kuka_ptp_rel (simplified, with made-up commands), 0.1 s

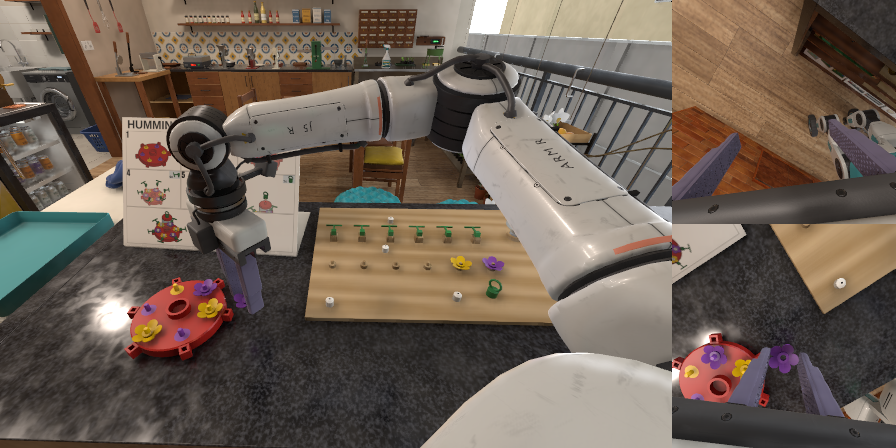R joints 111 33 -108 94 -73 84 -39, 480 -154 75, -1 -1 -100, -99 -11 1, 41. L joints 0 128 18 97 131 -100 17, 352 408 278, 0 0 -100, 0 -100 0, 128. Torso joints 370. Base. Head -40 34. Camera 138 -57 438, 63 -53 -56, -65 -76 0

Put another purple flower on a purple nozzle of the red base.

R: PTP_REL {A1 -0.74, A2 -4.75, A3 0.13, A4 -4.26, A5 0.71, A6 -0.33, A7 3.22}
R: GRIP(36.6)
L: PTP_REL {A1 0.07, A2 -0.09, A3 -0.07, A4 0.20, A5 -0.07, A6 0.10, A7 0.10}
SET_torso({t1 1.0})
